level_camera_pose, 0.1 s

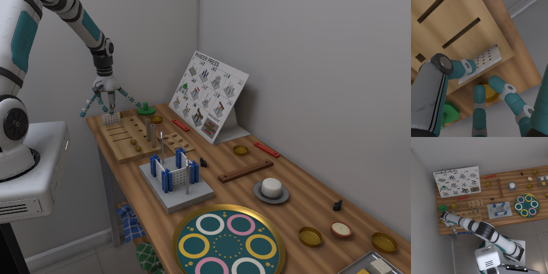R -381 511 1125, 0 100 0, -51 0 86, 26, tips 0 -21 147, 112 -36 129, 12 17 147, -13 17 147, -113 -37 129. Base. Camera 1416, 2 49 87, 100 -3 0
R405628531500600500449500586026t500500500i500500500m500500500r500500500l500500500 B500500500

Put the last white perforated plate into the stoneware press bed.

R405631531500600500449500586016t500505500m497495500r504495500l501500500
